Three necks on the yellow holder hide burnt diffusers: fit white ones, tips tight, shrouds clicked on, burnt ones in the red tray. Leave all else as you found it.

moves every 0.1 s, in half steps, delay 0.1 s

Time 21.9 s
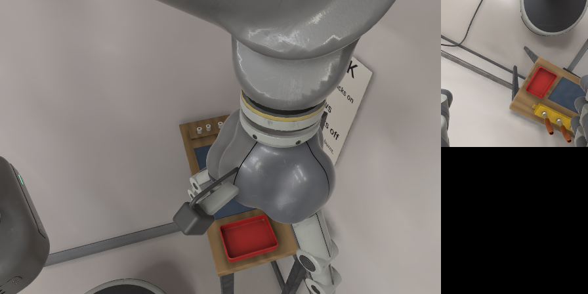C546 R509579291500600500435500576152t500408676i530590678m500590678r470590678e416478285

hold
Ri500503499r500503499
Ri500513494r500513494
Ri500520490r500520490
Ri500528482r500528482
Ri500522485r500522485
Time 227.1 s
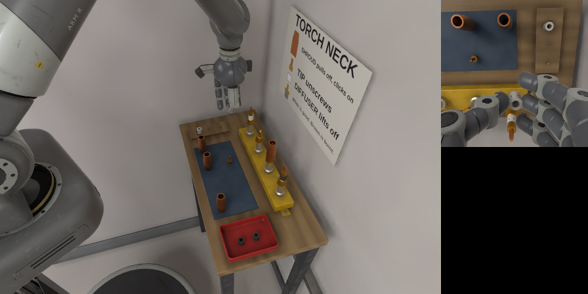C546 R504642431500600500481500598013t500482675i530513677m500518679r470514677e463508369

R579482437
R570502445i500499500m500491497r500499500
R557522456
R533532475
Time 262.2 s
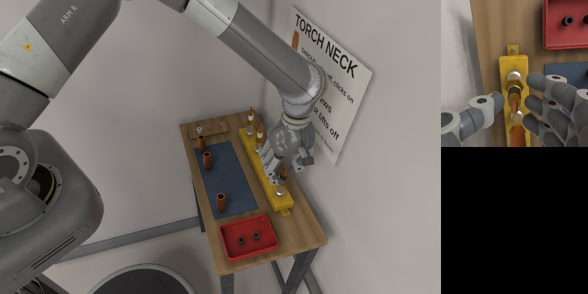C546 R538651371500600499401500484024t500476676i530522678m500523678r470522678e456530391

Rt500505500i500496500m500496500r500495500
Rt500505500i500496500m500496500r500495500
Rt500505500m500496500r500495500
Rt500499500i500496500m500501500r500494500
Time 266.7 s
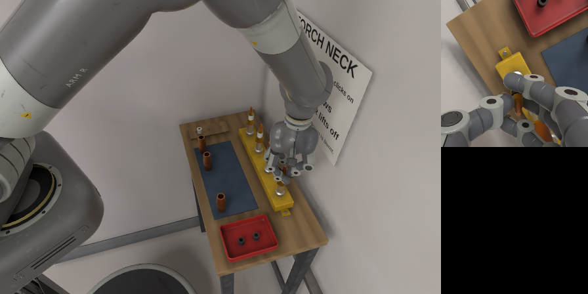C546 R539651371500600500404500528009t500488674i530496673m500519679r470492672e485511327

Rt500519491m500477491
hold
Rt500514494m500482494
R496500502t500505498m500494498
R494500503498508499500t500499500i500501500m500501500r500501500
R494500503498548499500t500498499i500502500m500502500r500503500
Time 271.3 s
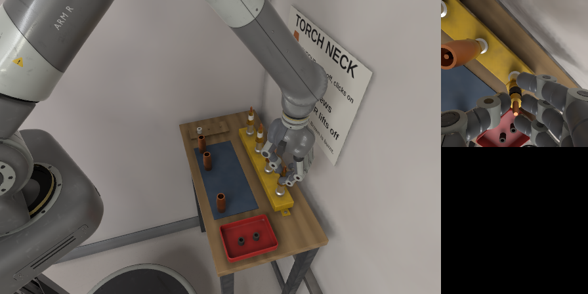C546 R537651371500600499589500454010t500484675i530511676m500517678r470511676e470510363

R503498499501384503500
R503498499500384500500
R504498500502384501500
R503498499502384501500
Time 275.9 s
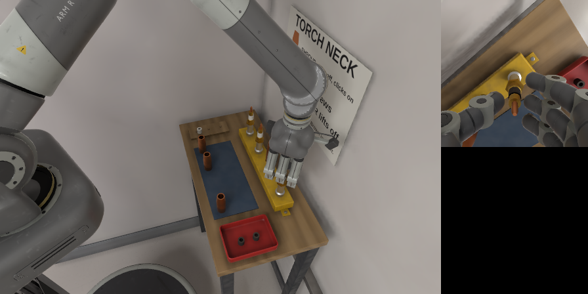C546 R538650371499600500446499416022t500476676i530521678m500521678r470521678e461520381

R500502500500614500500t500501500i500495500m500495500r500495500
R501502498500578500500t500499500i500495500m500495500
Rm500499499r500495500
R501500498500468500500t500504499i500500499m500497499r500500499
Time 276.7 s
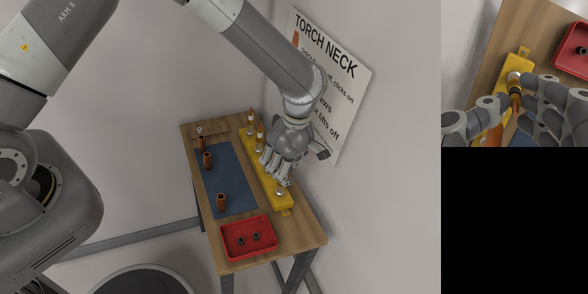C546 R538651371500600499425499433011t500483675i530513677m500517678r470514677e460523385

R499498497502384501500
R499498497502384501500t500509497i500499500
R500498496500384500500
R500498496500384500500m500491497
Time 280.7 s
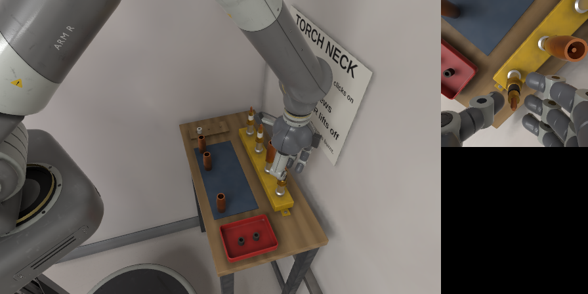C546 R538648371500600500558500581024t500475676i530522678m500523678r470522678e476506345

R500496500498608499500
R500496500500608500500
R500496500500608500500
R500496500498608499500
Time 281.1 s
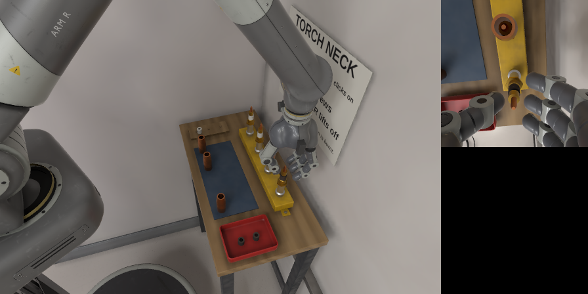C546 R538647371499600500600501500024t500475676i530522678m500522678r470522678e472507354

R500496500498606499500
R500498500500606500500t500501500i500499500r500499500
R498498499500608500500t500505500i500495500m500496500r500495500
R500498500498608499500
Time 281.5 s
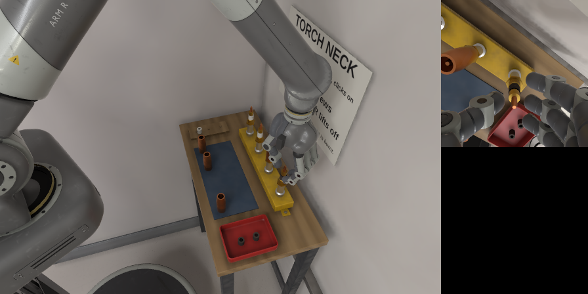C546 R538647371499600500568500426024t500476676i530522678m500522678r470522678e468509363

R500500500498608499500t500501500i500499500m500499500r500499500
R500502500498608499500t500503499i500498500m500499500r500499500
R500500500498608499500t500501500i500499500
R500500500498608499500t500504499i500498500m500498500r500498500
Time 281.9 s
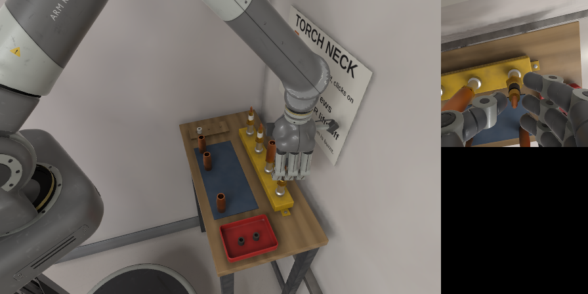C546 R538647371499600499490499401017t500479676i530519678m500520678r470519678e464513373

R498500499498608499500t500503500i500496500m500496500r500496500
R500500500501606498500t500504500i500495500m500496500r500495500
R500502500501606498500t500504500i500495500m500495500r500495500
R500502500498608499500t500504500i500495500m500495500r500495500
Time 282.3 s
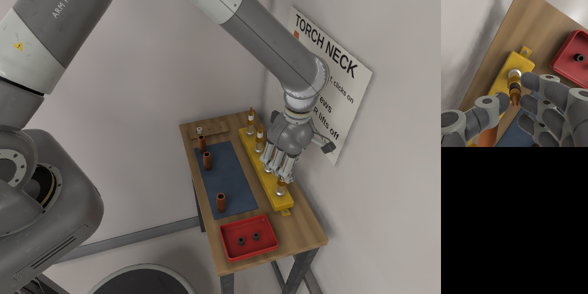C546 R538646371500600500420500441010t500483675i530515678m500516678r470515678e459519382

R500500500497578501500t500504500i500495500m500495500r500495500
R499500502500532500500t500504501i500495500m500500501r500495500
R501500498500474500500t500499501i500495500m500501500r500495500
R499500497500420500500t500502499i500499499m500497498r500499499
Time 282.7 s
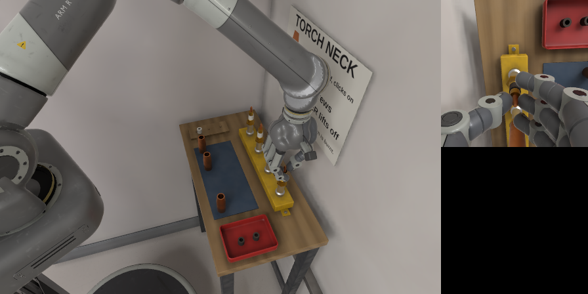C546 R538647371500600499402500480005t500486676i530509678m500514679r470510678e456525389

R498500499502390501500t500505497i500499499m500494498r500499499
R500500500502382501500t500508496i500499498m500494498r500499498
R500500500500384500500
R500498500500384500500t500508497i500498499m500494498r500498499
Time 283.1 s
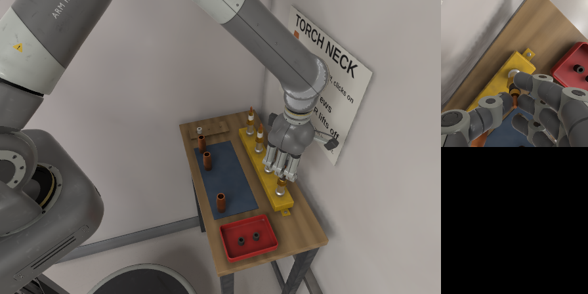C546 R538647371500600500448500414004t500486675i530507677m500513678r470507677e460518381

R500498500500384500500
R501498498502384501500
R499498497502384501500m500493498
R501498498500384500500t500507497
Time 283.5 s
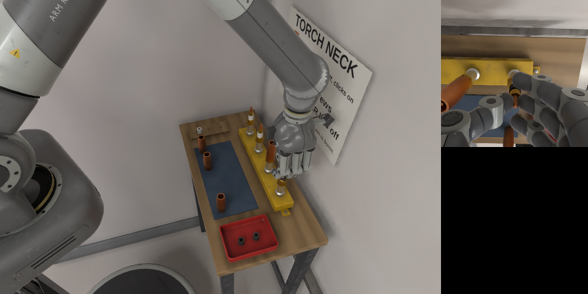C546 R538647371500600500535500406004t500487675i530506676m500514678r470506676e465511370

R501498498500384500500
R501498498502384501500
R501500498502386501500
R503500499500386500500
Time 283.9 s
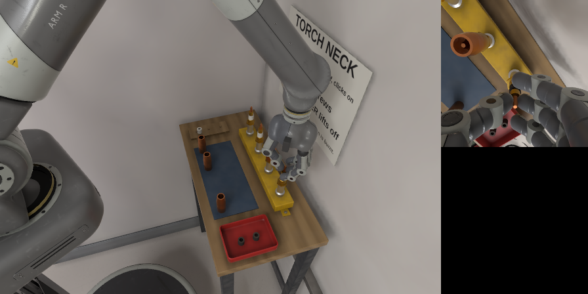C546 R538647371500600499591500459004t500487675i530505676m500513678r470506676e469507360

R503498499500384500500
R503498499501384503500
R503500499501384503500
R500502500502384501500
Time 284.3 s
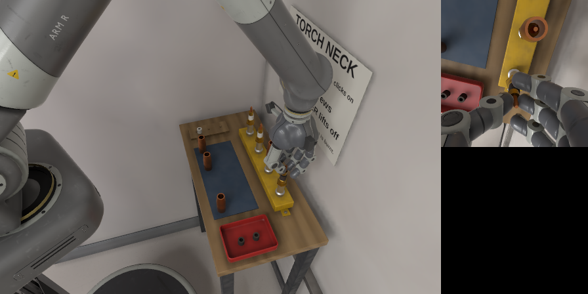C546 R538646371500600499584501555003t500487675i530505676m500514679r470506676e473506350

R500500500500384500500
R500500500500386500500
R500500500499384502500
R500500500501384503500
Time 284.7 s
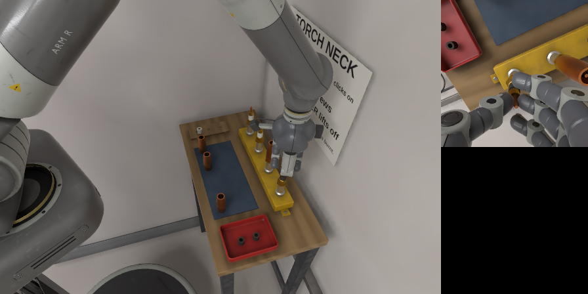C546 R538646371500600499510501600003t500487675i530505676m500514679r470506676e477505341

R500500500502386501500
R500500500500390500500
R500500500500390500500
R500500500502390501500t500505498m500491497
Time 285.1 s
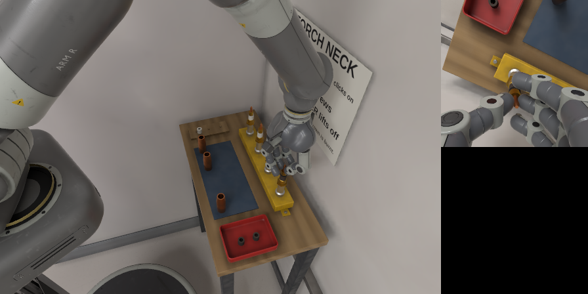C546 R538646371500600499438500578003t500487675i530505676m500514679r470506676e481507333

R500496500502412501500
R500486500500456500500
R500482500
hold
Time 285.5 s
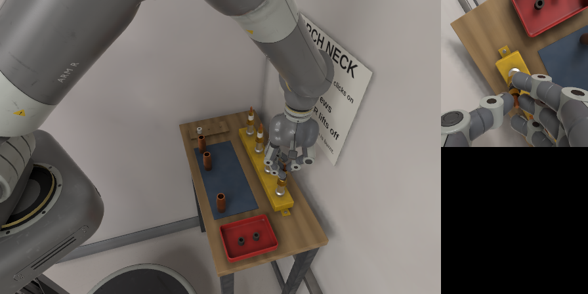C546 R538645371500600500404500527003t500487675i530505676m500514679r470506676e483508326

hold
hold
hold
R490490501500510500500
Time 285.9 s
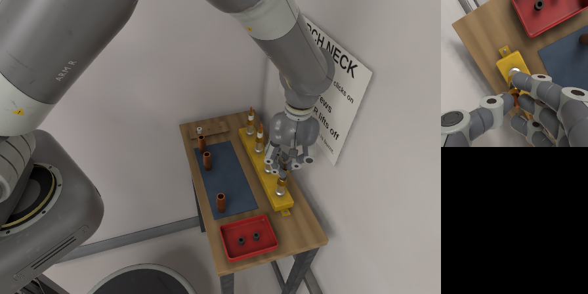C546 R538644371500600500404500527003t500487675i530505676m500514679r470506676e482507326

R480486498501522503500
R464502495502540504500
R447526495503558506500
R438538495503568506500
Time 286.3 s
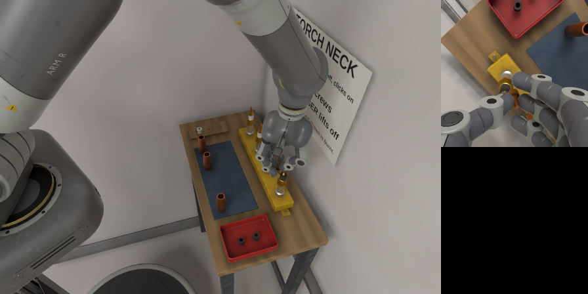C546 R532644370498600501413497549003t500487675i530505676m500514679r470506676e480504327

R435542493504572505500
R433548492506574506500
R435556493507572504500
R452574496505554503500
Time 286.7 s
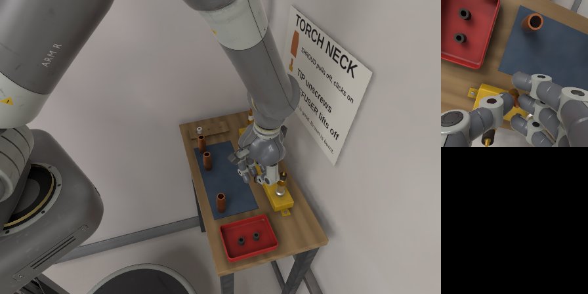C546 R519653369496600506446493584003t500487675i530505676m500514679r470506676e478503329

R469590498503534502500
R486582497502516501500m500490496
R495564497
R498542499
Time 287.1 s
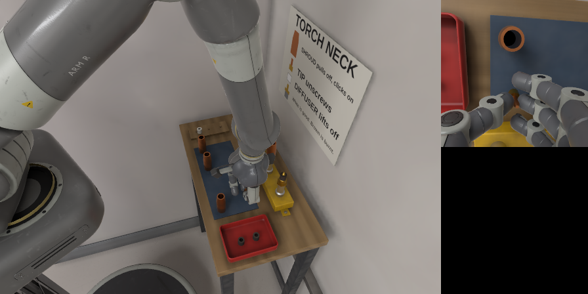C546 R512672369496599510473490596003t500487675i530505676m500514679r470506676e484511335

R500524500
R502510501
hold
hold
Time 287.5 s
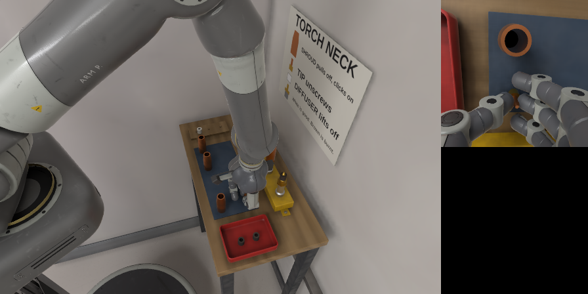C546 R512677369496599510473489596003t500487675i530505676m500514679r470506676e488516336

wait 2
Rt500502499m500495498
R500500500500498500500t500499500m500499500
Rt500498500i500502500m500502500r500502500
R500500500500500500500t500497500i500503500m500503500r500503500
R500500500500502500500t500497500i500505500m500504500r500505500
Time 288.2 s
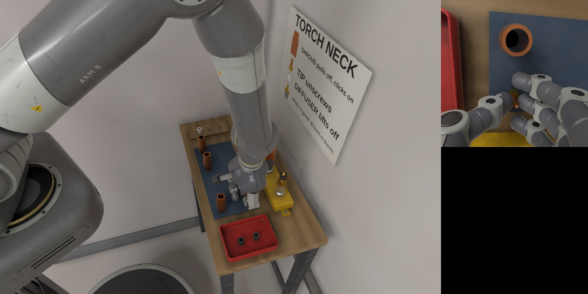C546 R512677369496599510472489595006t500486675i530506676m500515679r470506676e488516336

Rt500494500i500509501m500505500r500509501
Ri500510501m500503499r500509501
R500496500i500508501r500507501
R503482499t500493500i500510501m500505499r500510501
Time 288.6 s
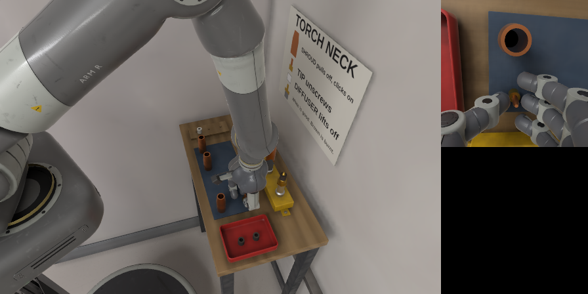C546 R512677369497599510473489596015t500481675i530514677m500519679r470514677e488516336

R509466500
R526450503497502498500r500506501e476470502
R544438504494500499500e472466505
R556430507494500499500e472468505
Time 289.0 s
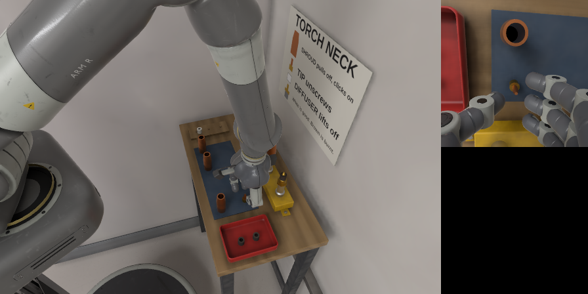C546 R515670369498600509473491596025t500475675i530523678m500523678r470523678e484512335

R563426506494500499500i500501500e475472504
R565424507491500500500e478478506
R562430508491500500500
R556466507492500498500
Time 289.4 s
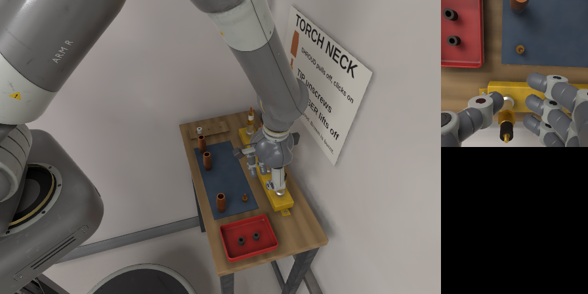C546 R528654370499600504473496596027t500474675i530524678m500524678r470524678e479505336

R548506504494500499500
R529528502
R509530500t500503500i500496500m500496500r500496500
R498516499t500504500i500490500r500495500
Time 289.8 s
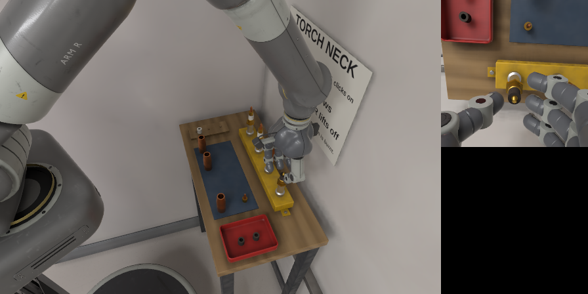C546 R538652371499600500473500596027t500474675i530524678m500524678r470524678e481509339

R497504501499498497500i500496500m500495500r500495500
Rt500504500i500495500m500495500r500495500
Rt500504500i500497500m500495500r500495500
Rm500495500
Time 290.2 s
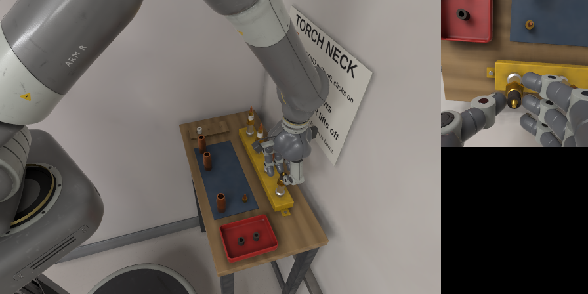C546 R538654371500600499472501596018t500478675i530518678m500519678r470519678e482510340

Rt500499500i500501500m500499500r500499500
R500500500500502500500t500502499i500500499m500498499r500500499
Rt500505498i500499499m500497498r500499499
Rt500506498r500498499
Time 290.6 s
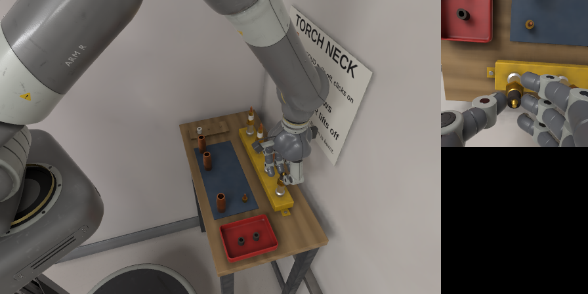C546 R538654371500600499472501596016t500479676i530516678m500518679r470515678e482510340

Rt500506498i500498499
Ri500498500m500496499
Rt500504499m500495499
Rr500499500
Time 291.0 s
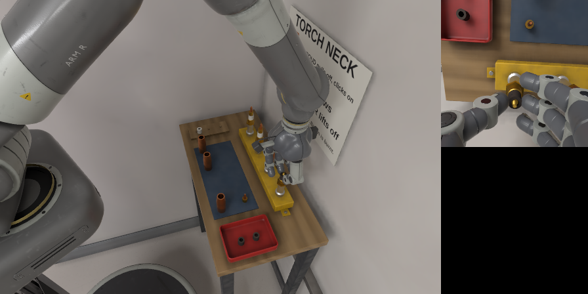C546 R538654371500600499473501596014t500481675i530515677m500519678r470514677e482510340

hold
R500496500t500504499i500499500m500494498r500499500
R500478500r500499500
R500456500
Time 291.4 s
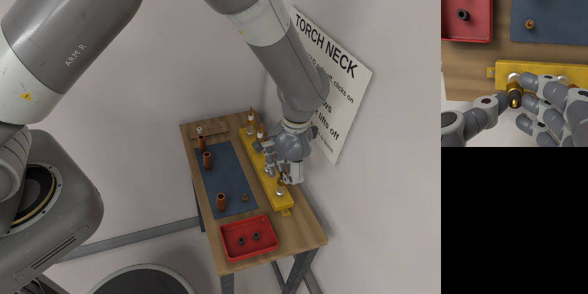C546 R538653371500600499473501596014t500481675i530513677m500518678r470513677e482510340

R498426499
R492414493t500505499i500499500r500499500
R475464467
R454532439
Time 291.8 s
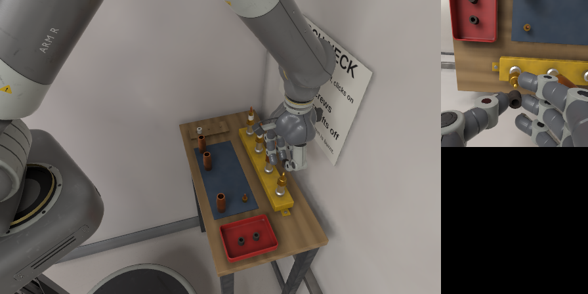C546 R537638370501600500473501596014t500481675i530513677m500518678r470512677e475502337

R446568428m500493498
R445576430
R443576431
R444574432
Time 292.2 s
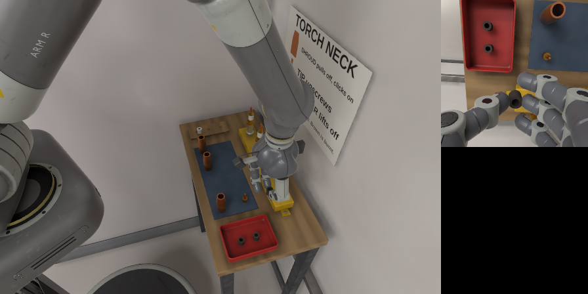C546 R525653354500600499473501596014t500482675i530512677m500519679r470512677e475501332

R448572434
R454566439
R464548454
R476530473
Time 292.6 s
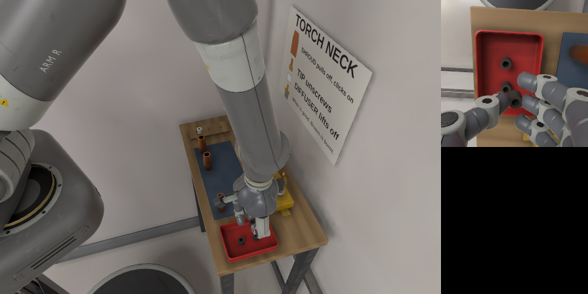C546 R514668340499600499473500596014t500482675i530512677m500519679r470512677e481506328

R489514487
R496504495
hold
Ri500499500m500491498r500499500
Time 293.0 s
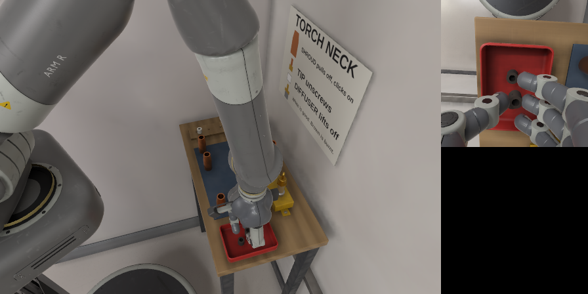C546 R512671338500600499473501596014t500482675i530512677m500519679r470512677e483508327

R502502501
R500516500
R498530499500502500500
R500530500
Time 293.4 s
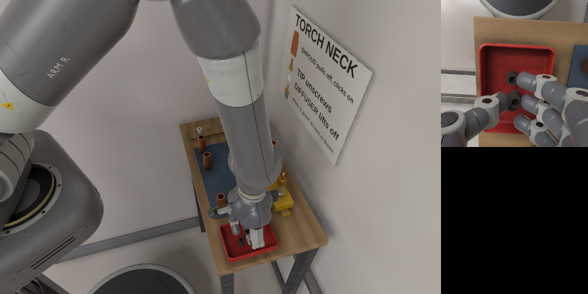C546 R512673338500600499473501596014t500482676i530511677m500518679r470511677e484509328

R500522500
R500510500
hold
hold
